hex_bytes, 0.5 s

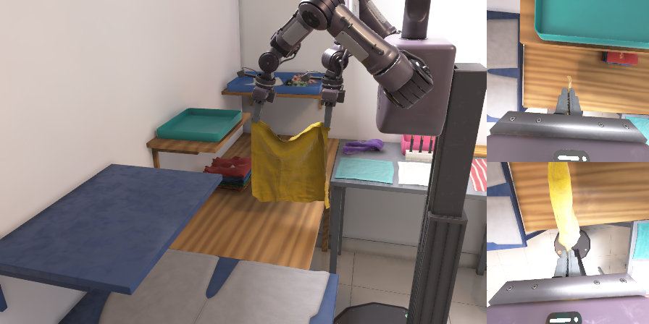R 267 425 1326, -6 100 2, 30 0 95, 2. L 33 425 1397, -23 97 8, 30 0 96, 2. Base. Camera 1624, -1 39 92, 100 3 0

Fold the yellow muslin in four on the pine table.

7CD7FCA7E800800800FFF7717FCA65800800800F44800800800
